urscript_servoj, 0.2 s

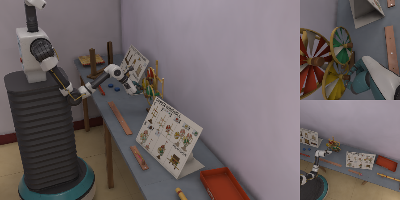R joints 20 3 104 -4 -83 129, 584 -272 953, 82 37 -43, -4 -71 -71, 5, tips 15 32 124, 16 60 125, 6 45 63, -10 43 56, -22 42 51. Torso joints 369. Base. Camera -218 -2076 1917, 38 80 -47, 90 -43 1
servoj([0.3515, 0.0607, 1.8145, -0.0715, -1.4547, 2.2489])
rq_move(240)
set_thumb([0.015, 0.032, 0.124])
set_index([0.016, 0.060, 0.125])
set_middle([0.006, 0.045, 0.063])
set_ring([-0.010, 0.043, 0.056])
set_little([-0.022, 0.042, 0.051])
set_torso([0.369])
set_base([0.000, 0.000, 0.0000])

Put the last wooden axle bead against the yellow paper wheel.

servoj([0.3613, 0.0599, 1.8003, -0.0718, -1.4496, 2.2488])
rq_move(255)
set_thumb([0.015, 0.043, 0.121])
set_index([0.017, 0.049, 0.121])
set_little([-0.021, 0.042, 0.051])
set_base([0.000, 0.000, 0.0001])
